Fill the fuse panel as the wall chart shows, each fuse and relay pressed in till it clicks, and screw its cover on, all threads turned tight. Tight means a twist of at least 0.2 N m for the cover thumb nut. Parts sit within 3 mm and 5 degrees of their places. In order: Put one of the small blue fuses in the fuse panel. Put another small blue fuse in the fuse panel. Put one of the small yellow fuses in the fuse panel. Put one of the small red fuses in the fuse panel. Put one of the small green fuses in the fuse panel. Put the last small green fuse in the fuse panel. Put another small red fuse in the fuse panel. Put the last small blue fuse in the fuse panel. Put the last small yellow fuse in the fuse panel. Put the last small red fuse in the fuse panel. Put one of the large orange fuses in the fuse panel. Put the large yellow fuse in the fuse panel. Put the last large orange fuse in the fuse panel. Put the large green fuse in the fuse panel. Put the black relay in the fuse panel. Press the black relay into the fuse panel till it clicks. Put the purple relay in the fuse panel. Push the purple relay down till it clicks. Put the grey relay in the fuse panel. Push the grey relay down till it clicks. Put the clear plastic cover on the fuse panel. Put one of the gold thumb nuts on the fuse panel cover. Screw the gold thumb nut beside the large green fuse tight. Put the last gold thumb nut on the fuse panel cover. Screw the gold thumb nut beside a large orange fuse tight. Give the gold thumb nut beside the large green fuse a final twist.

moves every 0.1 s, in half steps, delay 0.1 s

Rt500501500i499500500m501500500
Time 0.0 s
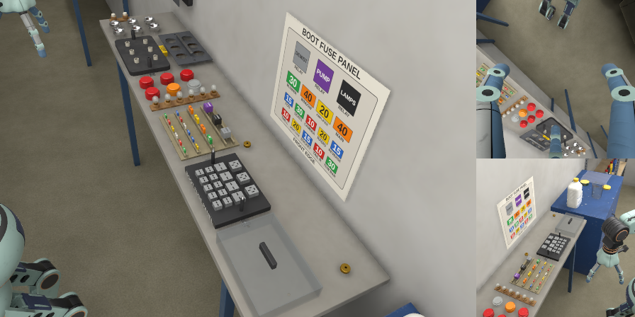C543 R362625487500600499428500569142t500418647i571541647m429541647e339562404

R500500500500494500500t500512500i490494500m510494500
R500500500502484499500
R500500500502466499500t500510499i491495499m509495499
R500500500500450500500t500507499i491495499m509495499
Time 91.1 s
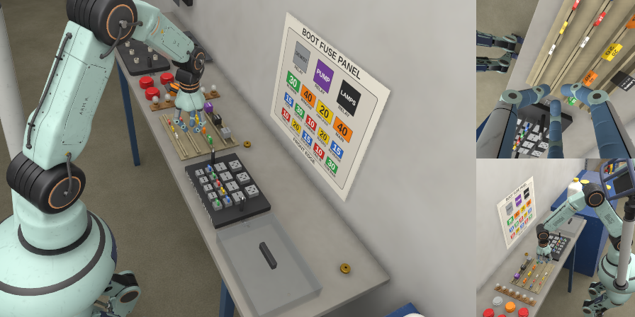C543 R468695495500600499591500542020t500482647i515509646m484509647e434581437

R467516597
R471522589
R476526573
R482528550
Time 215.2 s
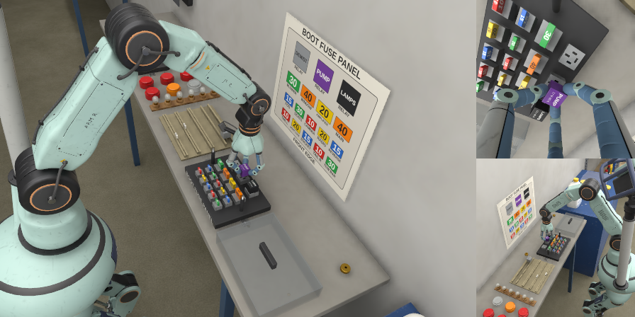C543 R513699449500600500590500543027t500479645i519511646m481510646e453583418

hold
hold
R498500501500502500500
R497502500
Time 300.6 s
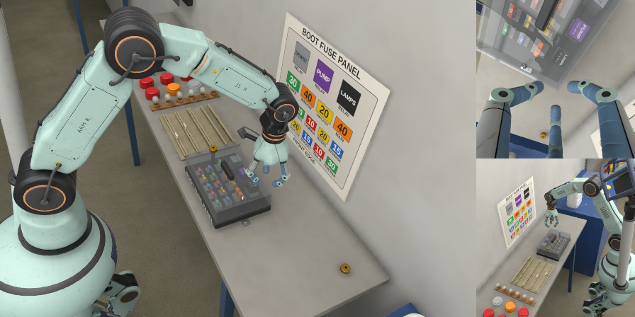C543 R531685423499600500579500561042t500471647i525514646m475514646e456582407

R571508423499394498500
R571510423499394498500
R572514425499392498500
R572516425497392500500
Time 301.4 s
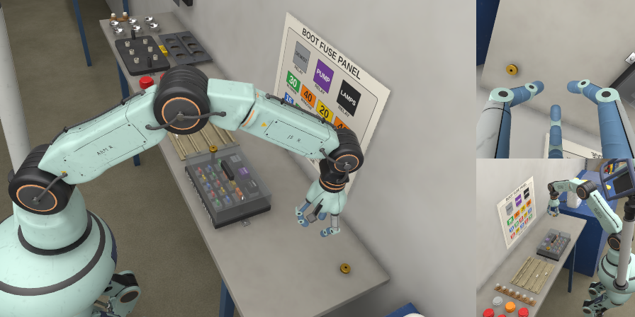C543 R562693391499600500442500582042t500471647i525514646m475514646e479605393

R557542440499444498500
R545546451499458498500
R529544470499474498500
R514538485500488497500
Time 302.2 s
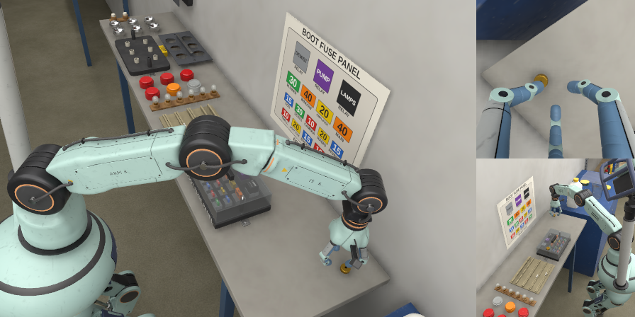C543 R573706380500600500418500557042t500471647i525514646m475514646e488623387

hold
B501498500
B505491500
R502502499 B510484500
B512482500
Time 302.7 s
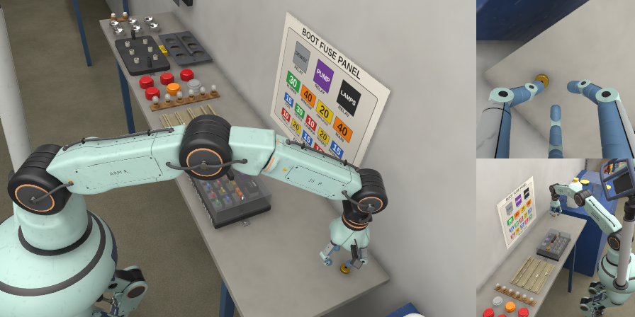C543 R576705378501600500418501557042t500471647i525514646m475514646e491623385

B509486500
hold
hold
hold
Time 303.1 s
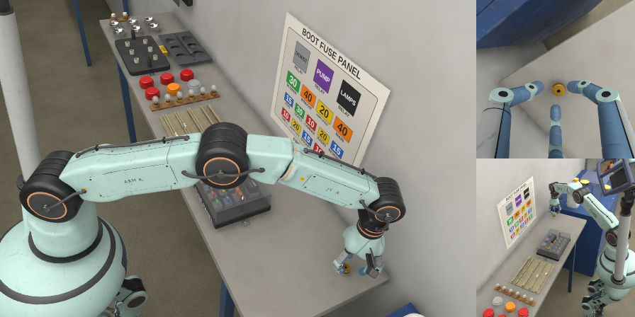C543 R580706375500600500418500557042t500471647i525514646m475514646e495623382

hold
hold
hold
hold
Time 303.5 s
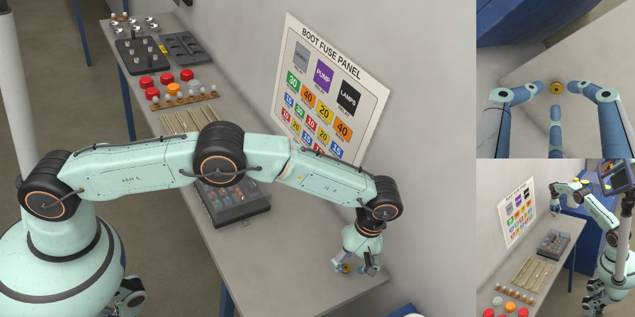C543 R580706375500600500418500557042t500471647i525514646m475514646e495623383

R500504503t500501500i499500500m501500500
R500510506t500505498i495497498m505497498
R500516506t500501500i500500501m500500501
R500520506i500500501m499500501
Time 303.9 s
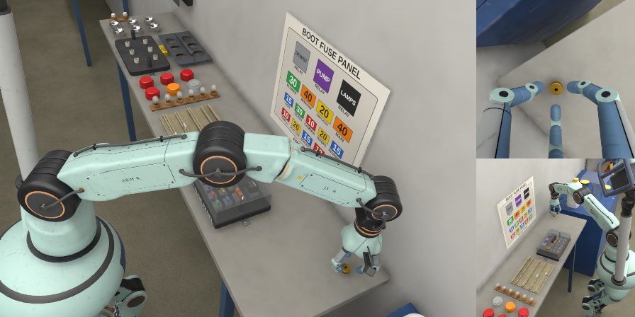C543 R579707376500600500418500557037t500474646i523513645m477513646e495624383

R501524504
R501522502
R500516500
R500512500
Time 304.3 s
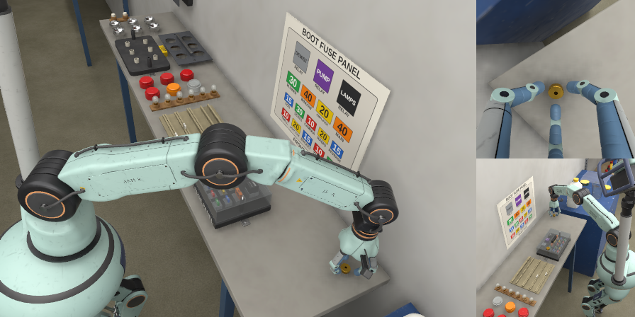C543 R580712377500600500418500557040t500472647i524514647m476514647e496626383

hold
R500504500
hold
hold
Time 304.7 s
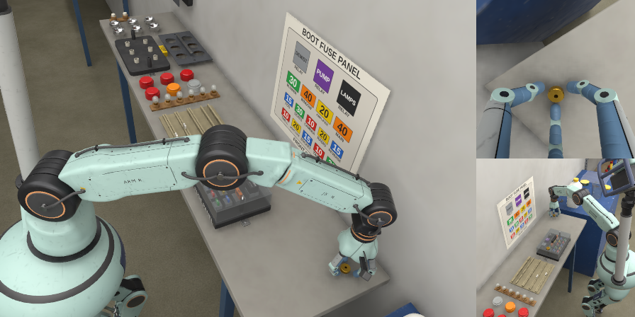C543 R580713377500600500418500557040t500472647i524514647m476514647e496626383

hold
Rt500505500i495497500m505497500
hold
Rt500505500i495497500m505497500
Rt500505500i495497500m505497500
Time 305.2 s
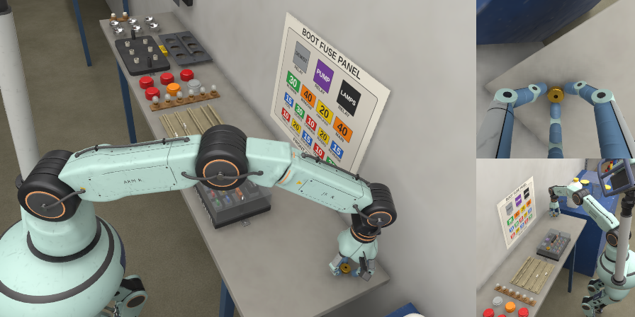C543 R579713377500600500418500557029t500477647i519511647m480511647e496626383

Rt500505500i495497500m505497500
Rt500505500i495497500m505497500
Rt500503500i499499499m501500499
Rt500505498i493496496m508496496
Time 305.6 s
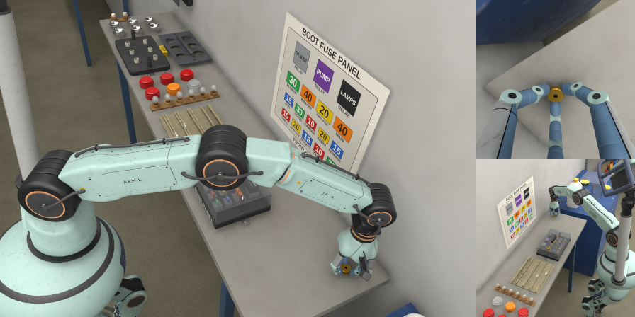C543 R579713377500600500418500557023t500481647i517509648m483510648e496626383

Rt500509495i486492492m514492492
Rt500513493i482490490m518490490
R500494500
R500488500
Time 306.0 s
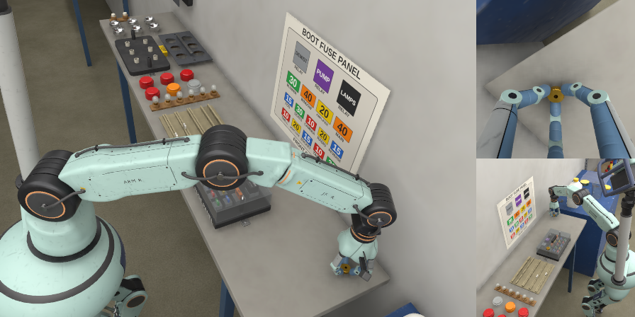C543 R579713377500600500418500557020t500483646i516509646m484509646e496626383

R498474501t500511495
R494456502
R487444509501498502500
R476440515501496502500
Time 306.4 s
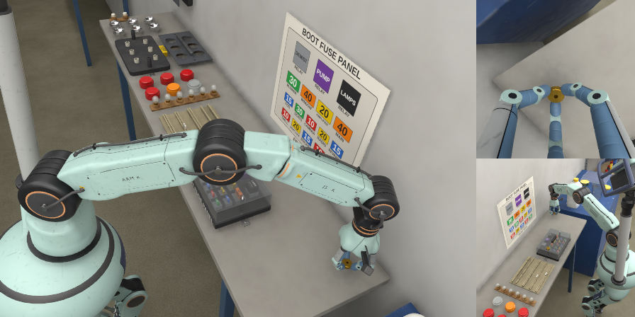C543 R578705378500600500417500556020t500483646i516508646m484509646e494620384

R467442520500492500500
R461446525500490500500
R457456529498490501500
R451462532498486501500
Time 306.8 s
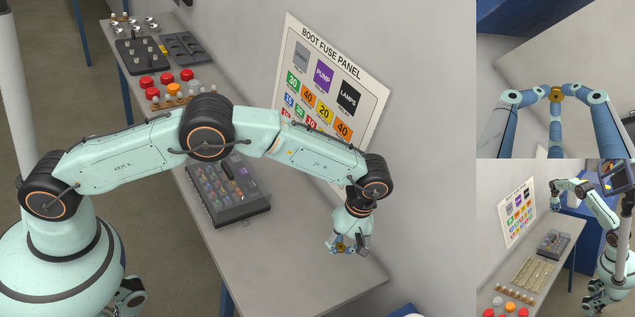C543 R570693383500600500414500551020t500483646i516508646m484509646e486606387

R447468533500484500500i482492491
R445472534501482502500
R445478537501480502500
R443484538500478500500
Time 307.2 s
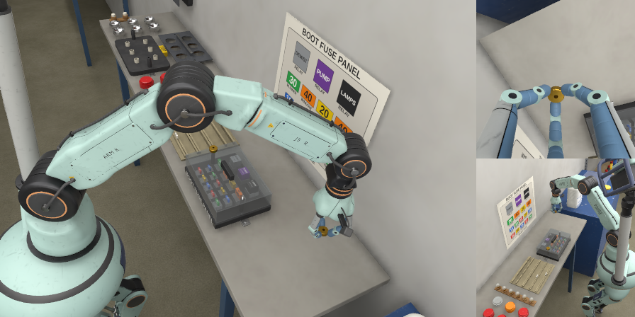C543 R556687391501600500407501537020t500483646i516509646m484509646e477593391

R442488537498476501500
R442492537500476503500
R440494538501476502500
R443498538500476500500
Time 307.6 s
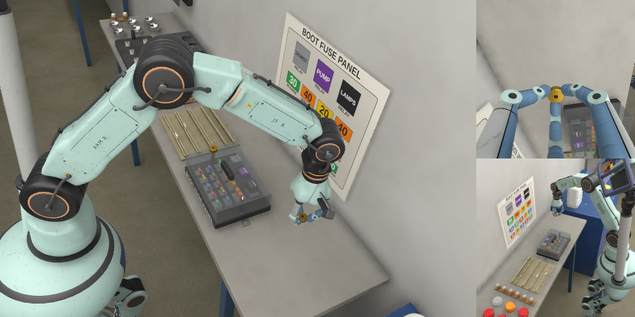C543 R545685398500600500402500521020t500483646i516509646m484509646e467584395

R442500537500478500500
R440500538500482503500
R440498538500484503500
R442500540501486502500
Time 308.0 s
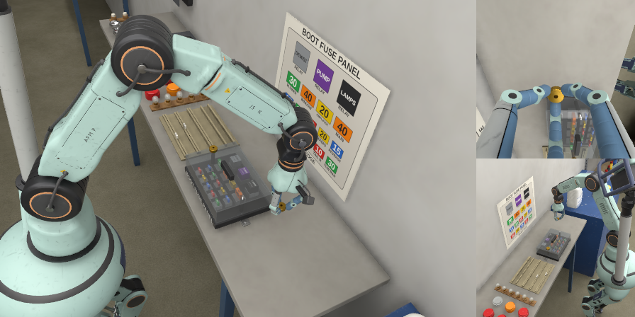C543 R532685406500600500400500507020t500483646i516509646m484509646e458578397

R442500537500488500500
R442500537500488500500
R440502538501488502500
R443508538501488502500
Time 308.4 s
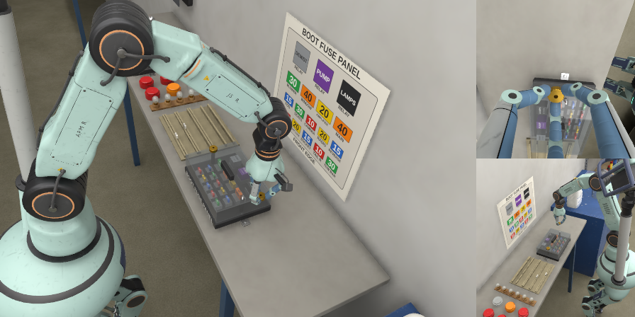C543 R519686414500600500400500497020t500483646i516509646m484509646e449573399

R452514530500490500500
R466522522
R482522513501498502500
R494516505
